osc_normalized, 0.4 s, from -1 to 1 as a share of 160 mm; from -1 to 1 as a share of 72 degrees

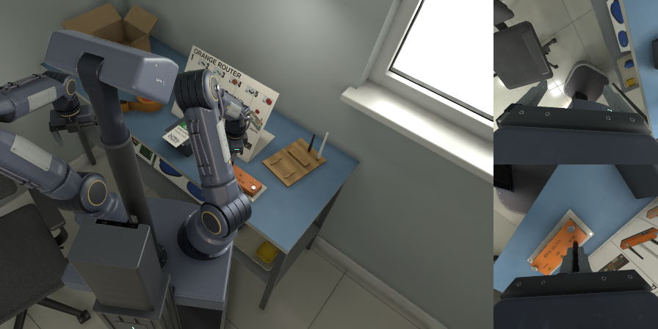R 398 -184 86, 0 0 -100, 96 27 0, 9. L 279 300 213, 0 0 -100, 41 -91 0, 110. Base. Camera -443 -239 1119, 62 0 -79, 11 -99 8

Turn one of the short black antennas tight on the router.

[-0.005, -0.001, -0.001, 0.002, -0.001, -0.709, 0.89, 0.000, 0.000, 0.000, 0.000, 0.000, 0.000, -1.00, 0.000, 0.000, 0.000]
